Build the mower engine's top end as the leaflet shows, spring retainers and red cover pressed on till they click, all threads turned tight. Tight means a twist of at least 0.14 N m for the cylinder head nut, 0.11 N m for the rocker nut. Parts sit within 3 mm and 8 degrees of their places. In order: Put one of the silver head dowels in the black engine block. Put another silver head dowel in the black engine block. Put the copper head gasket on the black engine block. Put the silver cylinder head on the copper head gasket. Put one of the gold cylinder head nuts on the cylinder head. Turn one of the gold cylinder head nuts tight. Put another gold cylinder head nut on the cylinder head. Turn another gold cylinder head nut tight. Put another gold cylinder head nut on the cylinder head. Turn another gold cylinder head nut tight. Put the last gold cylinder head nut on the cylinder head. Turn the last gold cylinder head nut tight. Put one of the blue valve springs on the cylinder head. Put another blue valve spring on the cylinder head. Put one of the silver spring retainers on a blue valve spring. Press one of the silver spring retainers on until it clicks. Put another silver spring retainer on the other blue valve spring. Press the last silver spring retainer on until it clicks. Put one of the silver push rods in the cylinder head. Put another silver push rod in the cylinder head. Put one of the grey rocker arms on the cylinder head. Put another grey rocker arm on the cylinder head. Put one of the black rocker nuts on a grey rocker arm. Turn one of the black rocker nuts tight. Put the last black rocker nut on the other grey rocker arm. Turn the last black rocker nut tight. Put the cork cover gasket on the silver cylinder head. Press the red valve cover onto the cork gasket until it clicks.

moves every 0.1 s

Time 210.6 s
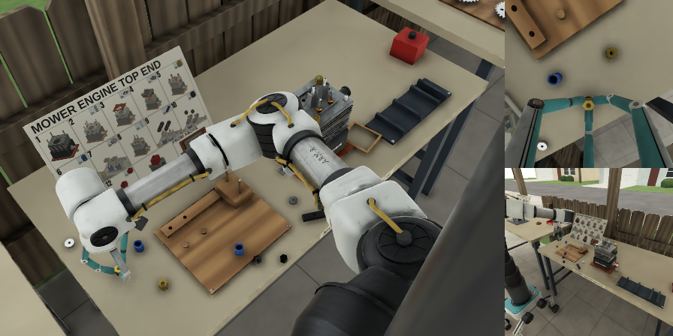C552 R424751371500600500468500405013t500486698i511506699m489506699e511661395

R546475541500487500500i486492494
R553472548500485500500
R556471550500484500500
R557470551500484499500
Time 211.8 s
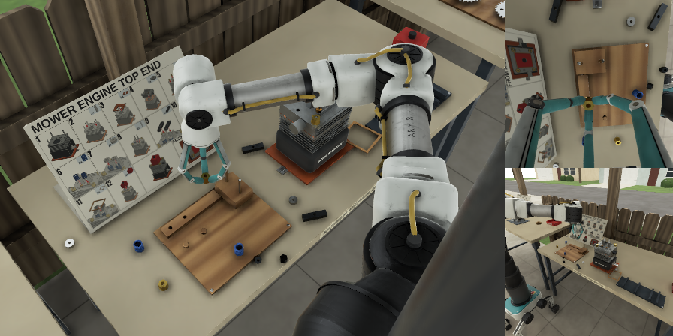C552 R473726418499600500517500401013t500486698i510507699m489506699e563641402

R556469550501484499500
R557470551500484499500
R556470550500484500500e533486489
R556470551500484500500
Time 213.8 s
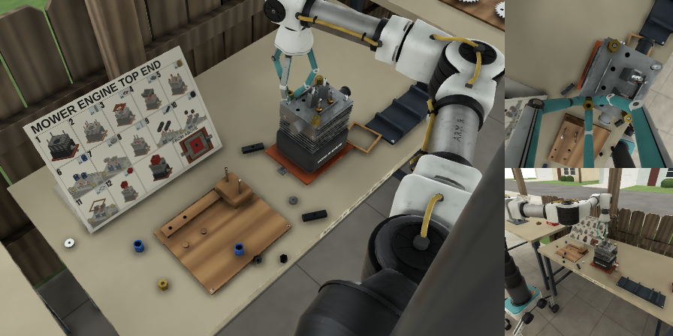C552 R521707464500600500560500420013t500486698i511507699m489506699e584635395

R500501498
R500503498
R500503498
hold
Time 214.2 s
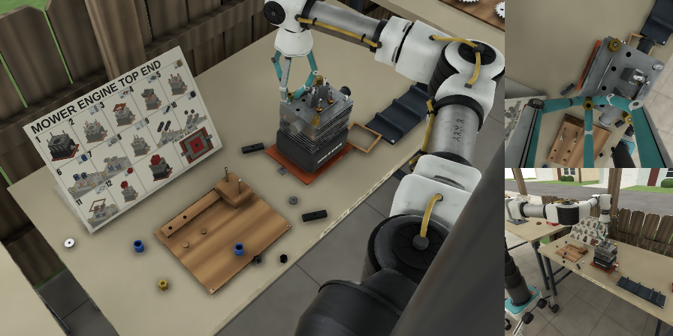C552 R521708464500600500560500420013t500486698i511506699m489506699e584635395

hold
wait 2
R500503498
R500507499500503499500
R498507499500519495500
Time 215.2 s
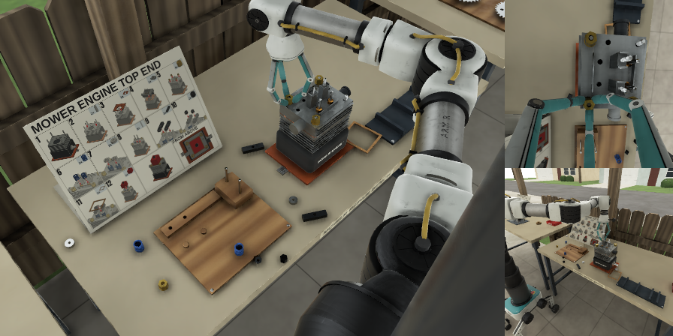C552 R521711464513599499517496402013t500486698i512506699m490507698e576635399

R498500499511570491500
R500499498513573494500
R501499498515574497500i483493493m511491495
R501499498515575497500e496502501
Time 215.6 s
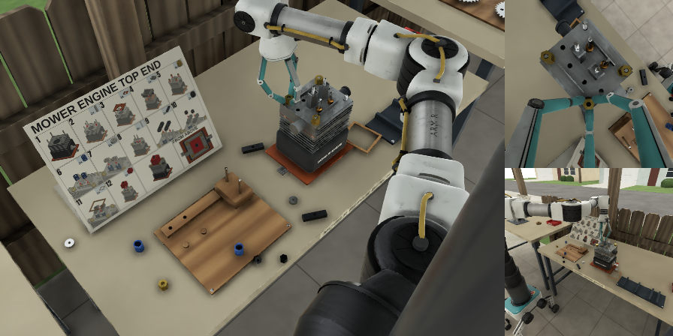C552 R520711464520598498445509417014t500486699i512505699m490507698e572636400

R501499498515575497500
R501498498515575498500
R501498498516575498500i485494495m512491496
R501498498516574498500e497500502
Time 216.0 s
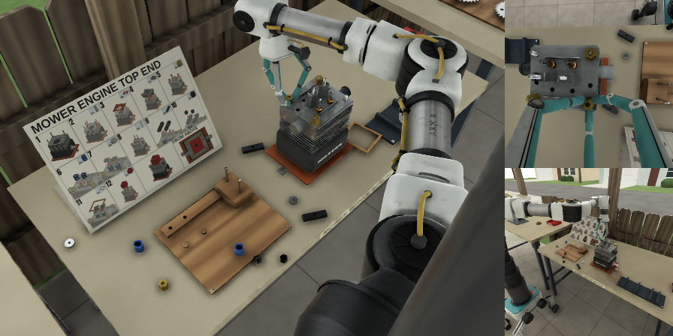C552 R520711464520598497403519484013t500486699i511506698m489507698e572637400

R501498498516574497500
R500498498515574498500
R500498499515575498500m513490495
R500498498516575498500
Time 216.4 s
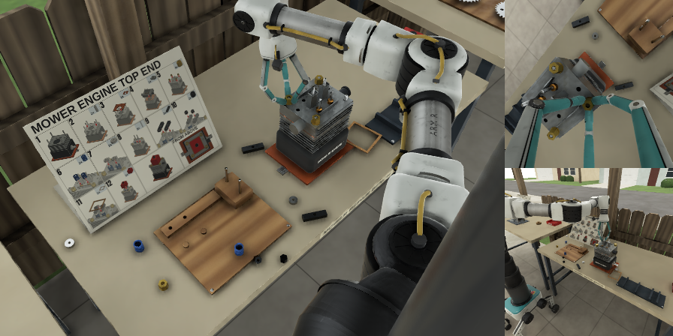C552 R520711464520598497422518560014t500486699i510506698m488507699e572637400

R501498498516575497500e497500501
R501498498516575497500
R501498498516575498500t500509497m514489493
R501498498516575498500
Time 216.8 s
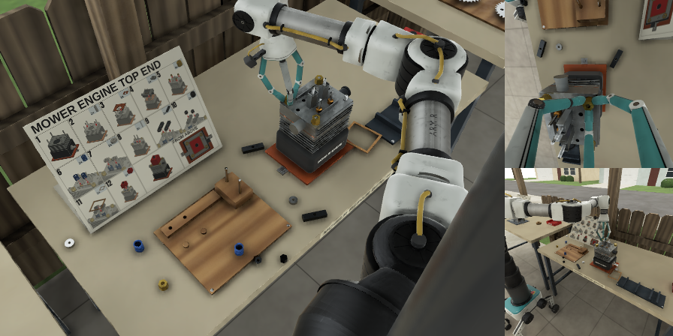C552 R520710464520598497490505599014t500487698i510507698m488507699e571637400

R501498498516574498500
R500498498515574498500e497500501
R500498498515574498500
R500498498515575498500
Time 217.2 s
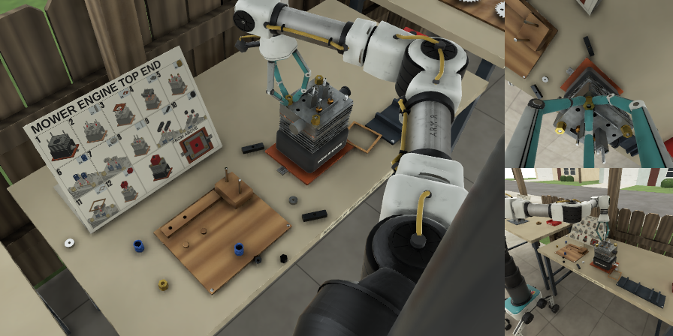C552 R520710464520598497564489576013t500487698i511507699m488507699e572637400

R500498498516575497500
R500498498516575497500
R500498498515571497500t500506498i488494495m511492495
R500498498511552498500t500502500i496498499m504497499e498499500
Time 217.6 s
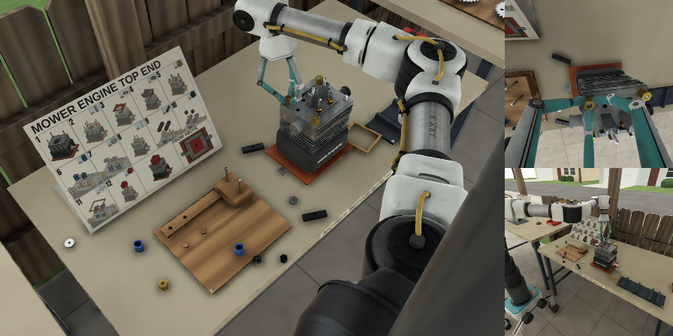C552 R520710464520598497598480505014t500487698i511507699m488507699e571638400

R500498497507531499500t500499500i501500500m499500500
Rt500499500i501501500m498501500
R500498498t500498500i501501500m498501500
Rt500498500i501502499m498501500
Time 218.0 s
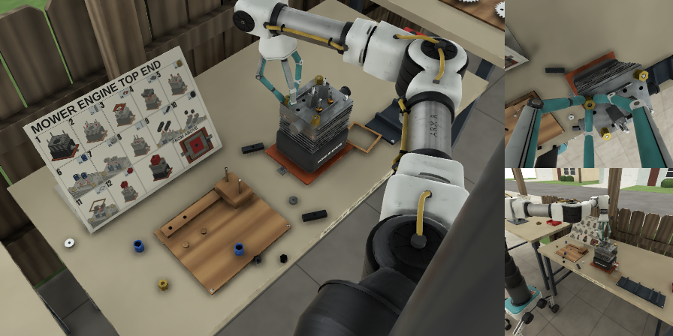C552 R520710464520598497595479478018t500485698i514508700m487508699e572637400

Rt500496500i502502499m497502500
Rt500498500
Rt500498500i503502500m497501500
Rt500498501
Ri502501501m498501501
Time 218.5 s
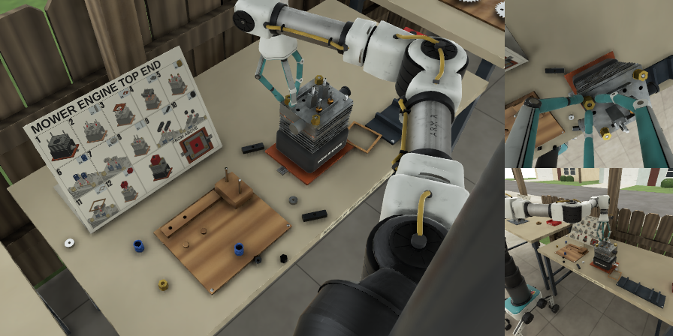C552 R520710464521598498595479478027t500481699i517510699m483510699e571637400

R499495498500500498500t500498501
R499492498499500496500
hold
hold
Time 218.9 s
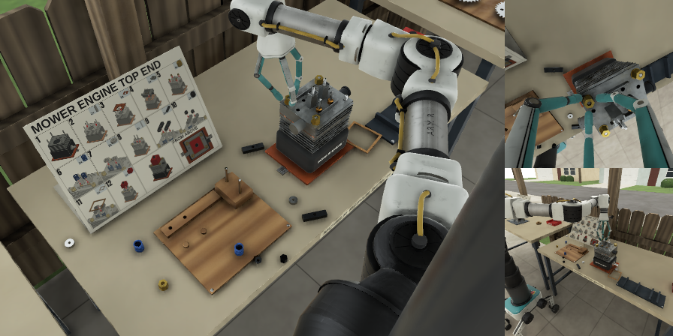C552 R520709464523597497595476478029t500480700i518511700m482511700e570637401

R500497498
hold
hold
hold
R500499498495478500500
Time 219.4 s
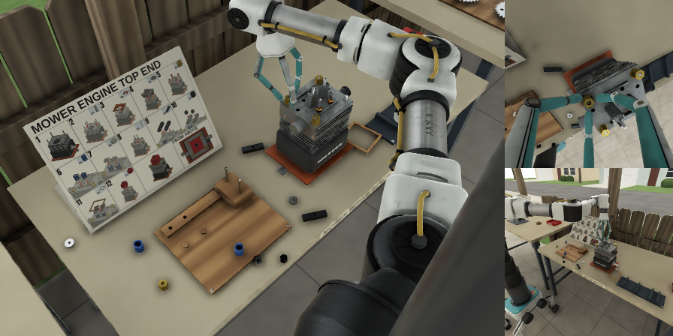C552 R520709464524597497595476478029t500480700i518511700m482511700e569637401

R500499498490456501500
R500499498485437502500
R500498498483429503500
R501498498482427503500e499497501
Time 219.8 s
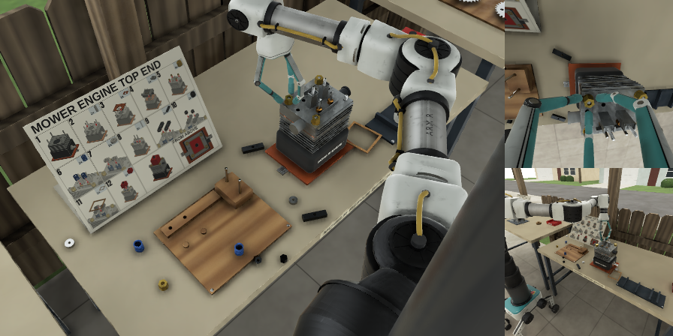C552 R520709464524597497592478532029t500480700i518511700m482511700e569637401

R500498498481426503500
R500498499481426502500
R500498499481425502500
R500498498482425502500
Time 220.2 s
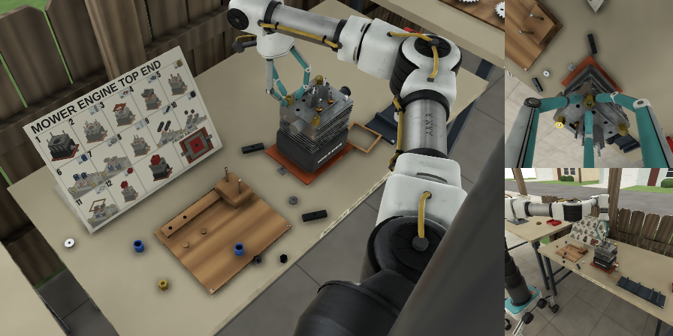C552 R520709464524597497541493591029t500480700i518511700m482511700e569636401

R501498498482425503500
R501498498482425503500
R500499498481426503500e498498500
R500499498481426502500
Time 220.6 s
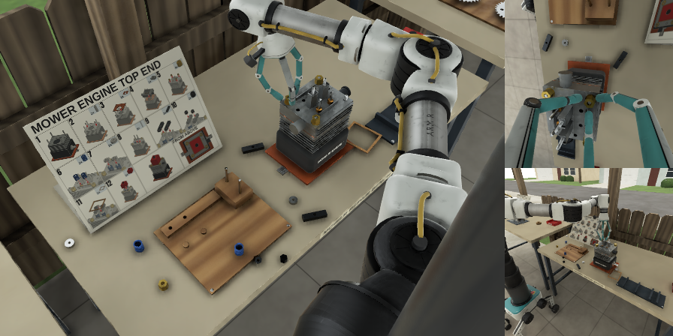C552 R521709464524597497463512592029t500480700i518511700m482511700e569637401

R500498498481426502500
R500498498482425502500
R500498499482425503500
R500498499482425503500e499498500
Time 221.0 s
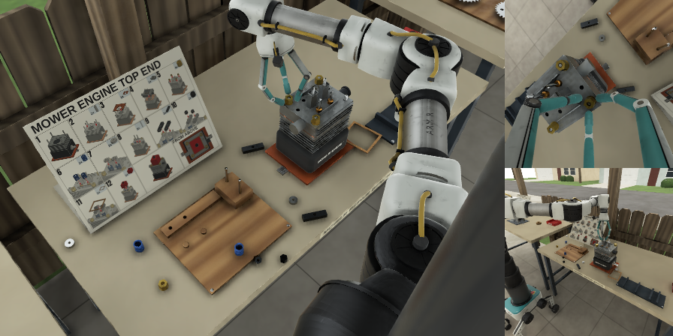C552 R520709464524597497409524534029t500480700i518511700m482511700e569636401

R500499498482425502500
R500498498482425502500
R500498498482425502500
R500498498481426502500
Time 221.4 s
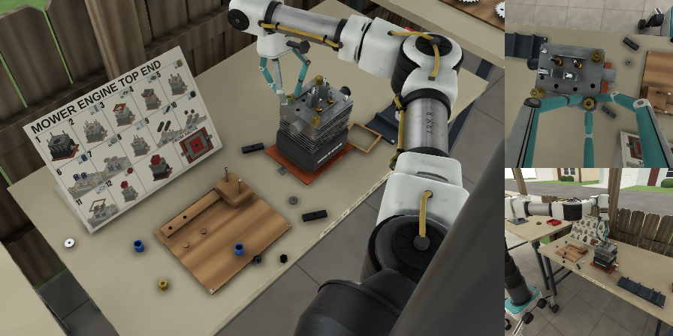C552 R520709464524597497413520454029t500480700i518511700m482511700e569636401

R500498498481426502500
R500499498481426502500e498498500
R500499498482425503500
R500502498482425503500
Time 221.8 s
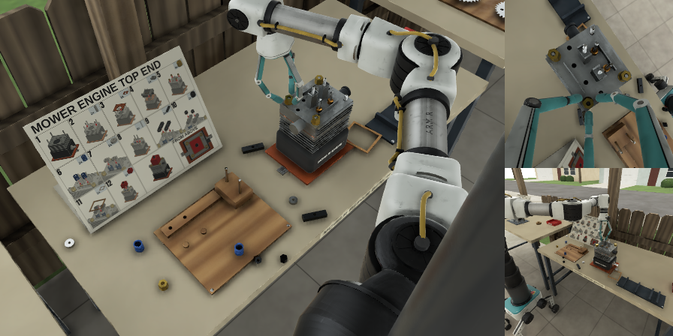C552 R520709464525597497473504404029t500480700i518511700m482511700e569635401

R500504498483429503500t500503500i497498500m504498500
R501504498488447504500t500505500i495497500m505497500
R501502498493469505500t500505500i495497500m505497500
Rt500505500i495497500m505497500
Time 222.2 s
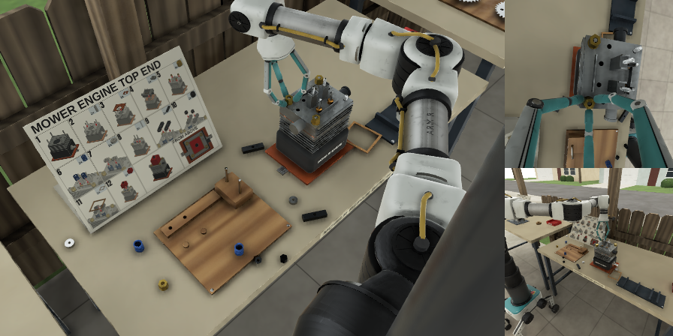C552 R520710464523597497535489407019t500484700i514508700m486508700e570636401

Rt500502500i497498499m503498499
Rt500506498i492495497m508495497
Rt500510496i488492494m513493494
Rt500511496i487492495m513493495
Ri487492495m512493495
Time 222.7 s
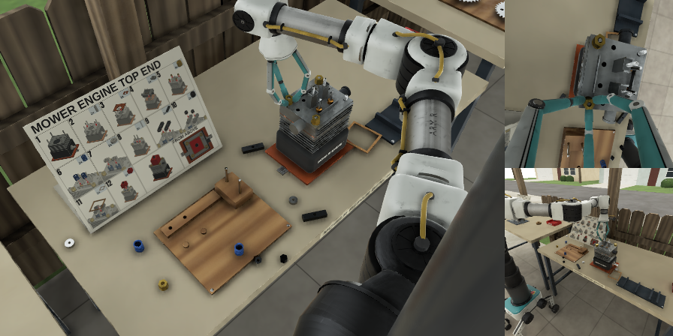C552 R520710464521598497538489408014t500486699i511507699m489506699e571636400

hold
Ri486492494m512492495
Rm513492495
Rt500511496i486491494
hold
Ri485491494m514492494
hold
R499497498
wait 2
R499497498505522499500
R500497498510545499500e498498501
R500498498514564498500
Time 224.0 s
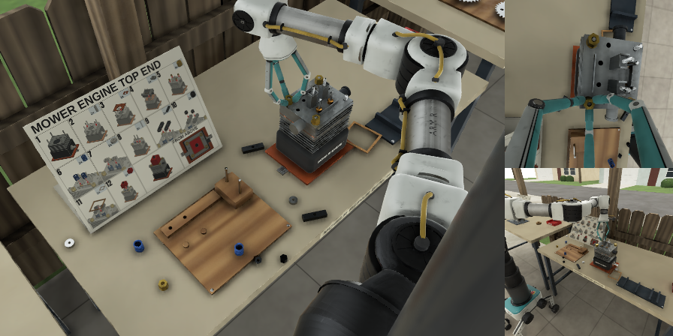C552 R520710464521598497522492403014t500487699i512506699m490507699e571636400

R500497498516573498500m512491495
R500498498516575498500
R500498498516576498500
R500498498516577498500
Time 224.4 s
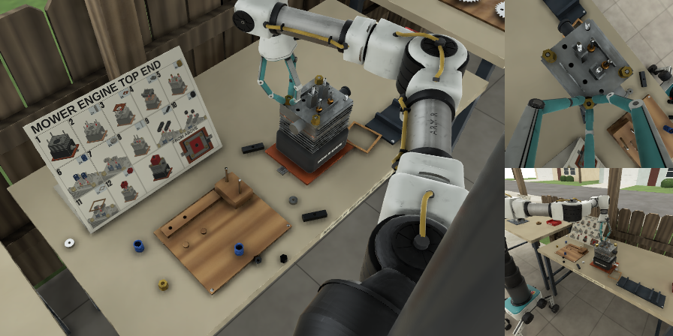C552 R520710464520598497447509415014t500486699i512506699m490507699e571636400

R500498498516577498500i483494494m511490495e496500502
R500498498516577497500
R500498498516577497500
R500498498516577497500
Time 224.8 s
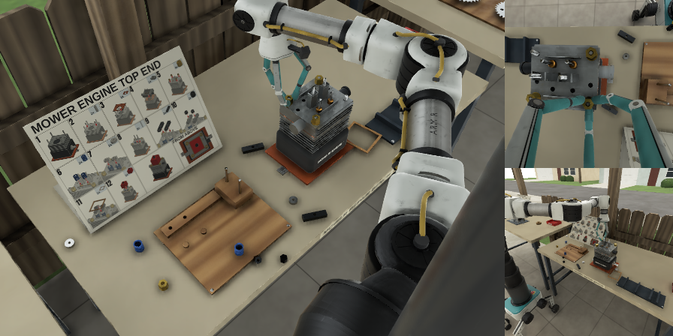C552 R520710464520598497403520483013t500486699i511506699m489506699e571636400

R500498498516576498500
R500498498517576498500i487493495m513490494e500500500
R500498498517576498500
R500498498516577497500
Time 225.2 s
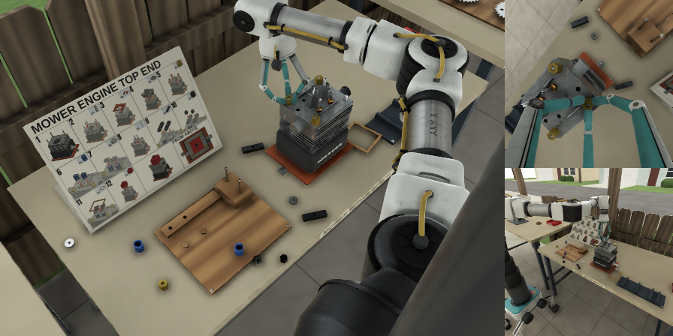C552 R520710464520598498423517562013t500486699i509506698m488506699e572636400

R501498498516577498500
R501498498516577498500t500512496i489493496m515491494
R501498497516577498500e498501501
R500498497516577497500
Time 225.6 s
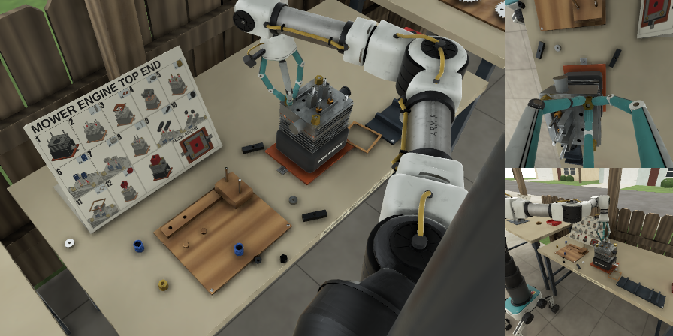C552 R520710464520598497494504600013t500487698i510507698m488507700e572637400

R500498498516577497500i488491496m516489493
R500499498516576497500
R500499498516576498500
R500499497516576498500e498501501
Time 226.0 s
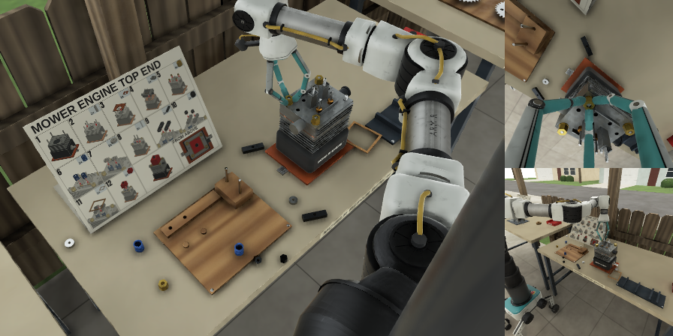C552 R520710464521598497568488572013t500488698i511507699m488507700e571637400

R500499498516577498500t500509497i486491495
R500499498516577497500
R500499498516573497500t500507498i488493496m511491495
R500499498512554498500t500502500i496498499m503497499
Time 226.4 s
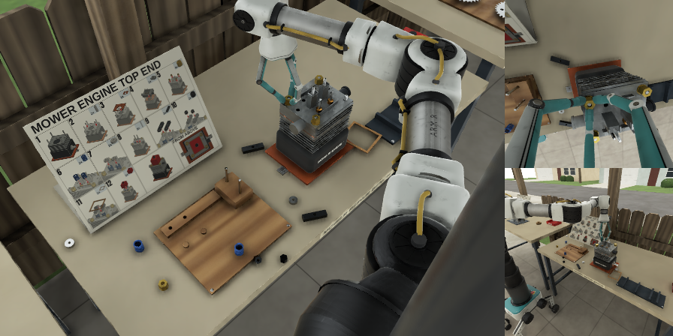C552 R520710464520598497598480497013t500488698i512507700m489507700e571637400

R500499498507532499500t500499500i500501500m499500500
Ri500501499m498500500
Rt500498500i501501499m498501500
Rt500498500i501501499m498501500
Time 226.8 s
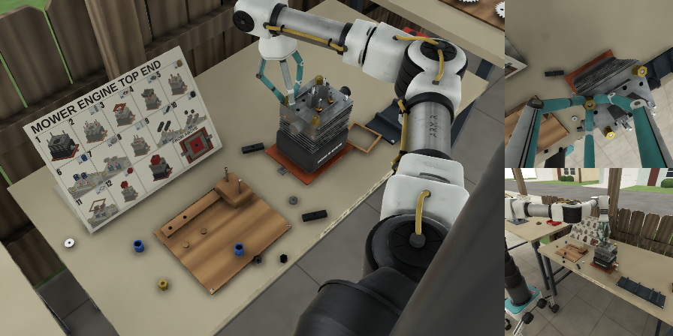C552 R520711464520598497593480470018t500486698i514508699m487508700e571638400

Rt500495500i504503500m495503500
Rt500495501m495502500
hold
Rt500498501i501500500
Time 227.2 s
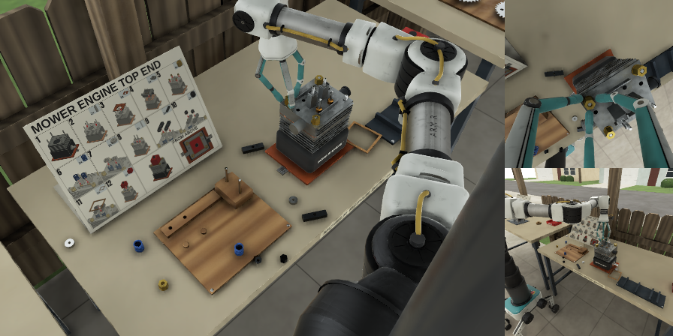C552 R520711464520598497593480469028t500480699i517510699m482511700e571638400

R500497498
R500495498500500498500
R499492498500500496500
R499492498
Re492498503
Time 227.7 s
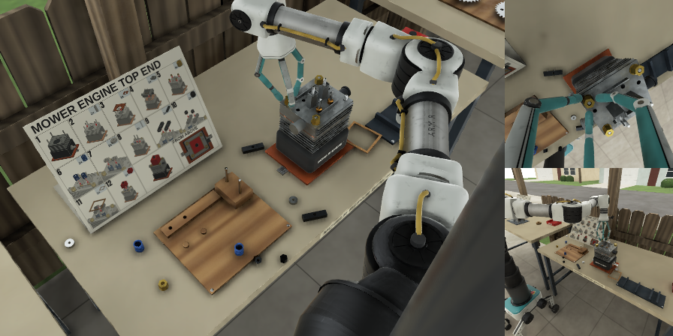C552 R520709464523597497592477469028t500480699i518510699m482511700e570638401

hold
hold
hold
hold
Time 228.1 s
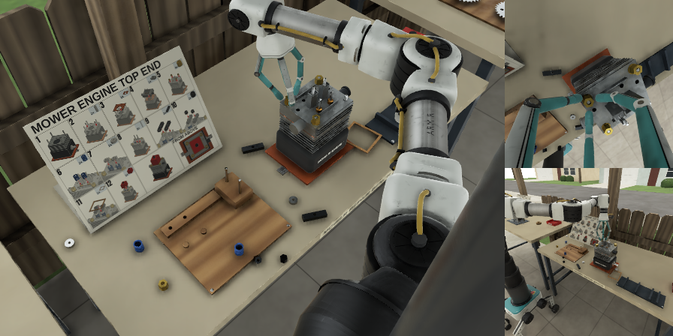C552 R520709464524597497592476469028t500480699i518510699m482511700e569637401

R500499499494478501500
R500499498489455501500
R500499498484436502500
R500498498483429502500e498498501
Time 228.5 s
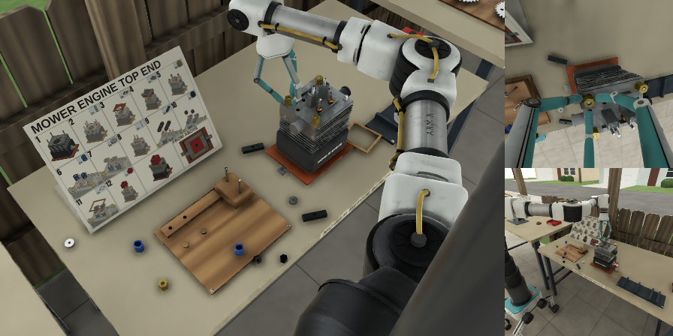C552 R520709464524597497596476515028t500480699i518510699m482511700e569637401

R500498498482426503500
R500498498482425503500
R500498498481425503500
R500498498481425502500
